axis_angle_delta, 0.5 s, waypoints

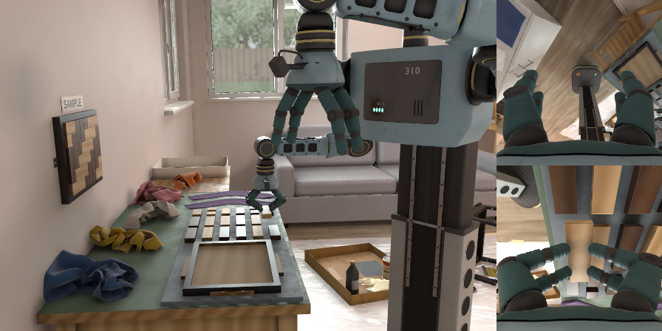R 127 -459 55, 0 0 -100, 77 -64 0, 20, tips 19 -18 109, 19 18 108, -19 18 109, -19 -18 108. L 560 109 396, 0 0 -100, 0 -100 0, 112, tips 19 66 131, 19 -66 131, -19 -66 131, -19 66 131. Camera 1074 537 491, -65 -74 -20, -75 66 -2

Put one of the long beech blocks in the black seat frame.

right position: 12.8 4.3 0.3; rotation: 0.92 0.34 -0.20 0.1; gripper: 0.5; thumb: 0.0 0.6 -0.4; index: 0.0 -1.0 -0.6; middle: 0.0 -1.0 -0.6; ring: 0.0 0.9 -0.6
left position: 0.1 -0.1 0.0; rotation: -0.21 0.27 0.94 0.1
